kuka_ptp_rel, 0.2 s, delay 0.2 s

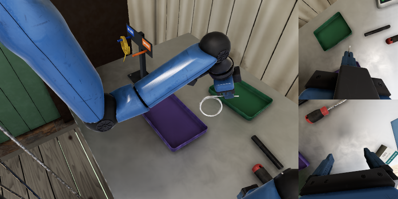R joints -32 26 79 3 -100 -168, 522 77 980, 4 9 -100, 36 -93 -7, 94. L joints 28 7 109 -1 -90 -29, 501 447 1014, 38 23 -90, 3 -97 -23, 3. Torso joints 801. Base. Camera 329 -78 1521, -11 68 -73, 99 13 -3

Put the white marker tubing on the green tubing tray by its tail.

R: PTP_REL {A1 0.01, A2 0.08, A3 -0.17, A4 0.00, A5 0.06, A6 -0.01}
L: PTP_REL {A1 -0.01, A2 0.06, A3 -0.12, A4 0.00, A5 0.04, A6 0.01}
L: GRIP(3.1)
SET_base({forward 0.3, left 0.2, turn_left -0.11})
